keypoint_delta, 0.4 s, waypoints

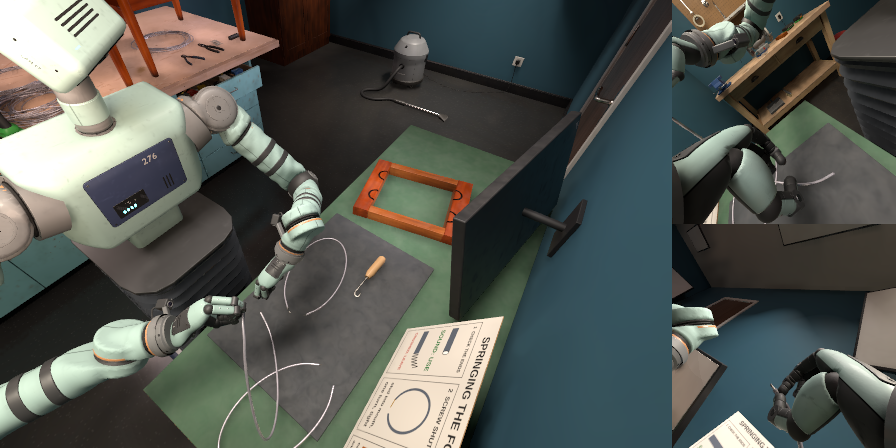R -146 509 241, 88 42 21, 42 -91 6, 0, tips 15 32 91, 16 43 92, 5 36 59. L -148 675 379, -11 99 8, 58 0 82, 9, tips 14 -24 90, 14 -55 92, 6 -37 62. Base. Camera 834, 1 76 66, 100 -1 0

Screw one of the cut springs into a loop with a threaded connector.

R457602501512481409511471402t500506496i501496498m500500501 L472552462503500503498500495t500500500i500500500m500500500 B500500500
